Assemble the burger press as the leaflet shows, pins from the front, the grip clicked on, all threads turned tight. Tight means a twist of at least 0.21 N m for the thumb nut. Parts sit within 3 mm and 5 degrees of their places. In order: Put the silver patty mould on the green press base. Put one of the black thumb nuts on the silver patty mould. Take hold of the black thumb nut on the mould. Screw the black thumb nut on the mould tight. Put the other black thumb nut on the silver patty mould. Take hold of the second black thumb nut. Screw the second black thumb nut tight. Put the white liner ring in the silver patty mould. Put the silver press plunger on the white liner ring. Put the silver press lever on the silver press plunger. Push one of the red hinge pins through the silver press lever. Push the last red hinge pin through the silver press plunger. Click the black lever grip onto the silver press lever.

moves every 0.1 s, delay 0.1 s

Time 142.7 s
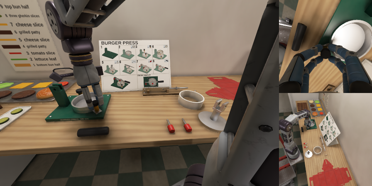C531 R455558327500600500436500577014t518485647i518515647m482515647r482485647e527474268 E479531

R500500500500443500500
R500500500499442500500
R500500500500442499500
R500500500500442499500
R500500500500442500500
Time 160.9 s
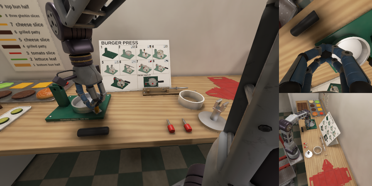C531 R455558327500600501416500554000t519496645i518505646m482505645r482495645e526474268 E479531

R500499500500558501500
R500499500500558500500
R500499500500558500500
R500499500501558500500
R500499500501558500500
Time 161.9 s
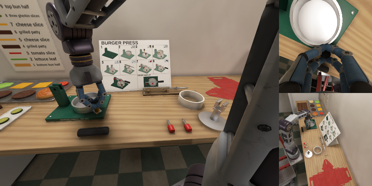C531 R455558327500600500589500546000t519496645i518505646m482505645r482495645e526474268 E479531

R500498500500558500500
R500499500500554500500
R500499500501535500500
R500498500501514500500t499524485i500465475
Rt499517490i500474483m500475484r500525484
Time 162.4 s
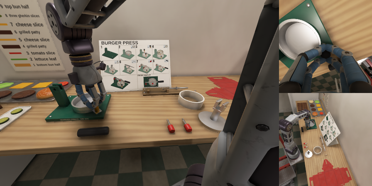C531 R455558327500600500591500458000t519496645i518505646m482505645r482495645e526474269 E479531

R500499500t499502498i500493495m500494496r500506496
Rt499491501i500508500m500508501r500491501
Rt499490501i500510501m500509501r500490501
Rt499491501i500510501m500510501r500489501
Ri500508501m500508501r500491501
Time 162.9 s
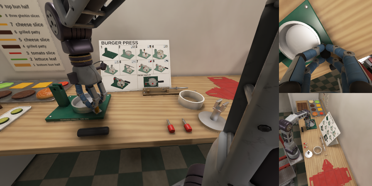C531 R455558327500600501590500456006t519489646i518510646m482510646r482490646e526474268 E479531

Rt500499500i500502500m500502500r500498500
hold
Ri500498500m500498500r500502500
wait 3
R500500500499477500500
R500500500499454500500
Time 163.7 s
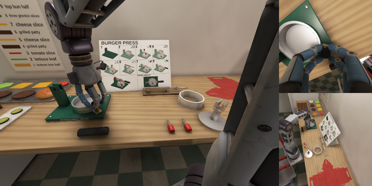C531 R455558327500600501590500456015t518485646i518515647m482515646r482485646e526474268 E479531

R500500500500443500500
R500500500500442500500
R500500500500442500500
R500500500500442500500
R500499500500442500500
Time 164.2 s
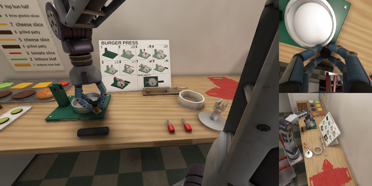C531 R455558327500600500588500547015t518485646i518515647m482515646r482485646e526474268 E479531

R500500500500442499500
R500500500500443499500
R500500500500443500500
R500500500500442500500
R500500500500442500500
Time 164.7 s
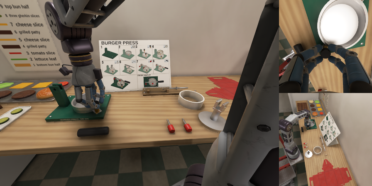C531 R455558327500600501504499600015t518485646i518515647m482515646r482485646e526474268 E479531

R500500500500442499500
R500500500500442499500
R500500500500442499500
R500500500499442500500
R500500500499442500500
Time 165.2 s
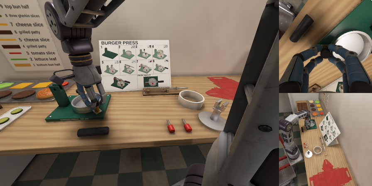C531 R455558327500600501416500554015t518485646i518515647m482515646r482485646e526474268 E479531

R500500500500443500500
R500500500500443500500
R500500500500442499500
R500500500500442499500
R500500500500442500500
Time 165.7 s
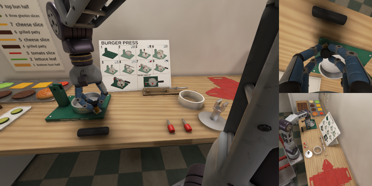C531 R455558327500600500411500454015t518485646i518515647m482515646r482485646e526474268 E479531

R500500500500442500500
R500500500500442500500
R500500500500442499500
R500500500500443499500t500501500i500498500m500499500r500501500
R500500500500443500500t500505500i500495500m500495500r500505500
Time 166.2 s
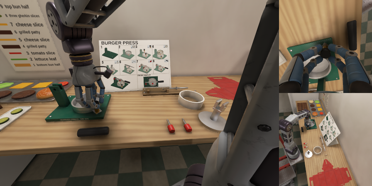C531 R455558327500600500495500400015t518485646i518515647m482515646r482485646e526474268 E479531

R500500500500446500500i500495500
R500500500500465500500t500505500i500495500m500495500r500505500
R500500500500486500500t500505500i500495500m500495500r500505500
Rt500505500i500494500m500495500r500505500
R500500500500504500500t500505500m500494500r500505500
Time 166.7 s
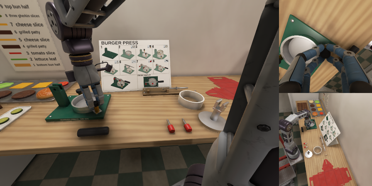C531 R455558327500600500563500422003t518490647i518510647m482510647r482490647e526474268 E479531

R500500500500523500500t500506498i500491497m500492497r500508497
R500501500500544500500t500516492i500476488m500477488r500523488
R500501500500555500500t500525485i500465476m500464476r500535477
R500500500500556500500t500527483i500463473m500463474r500536475
R500500500500556500500
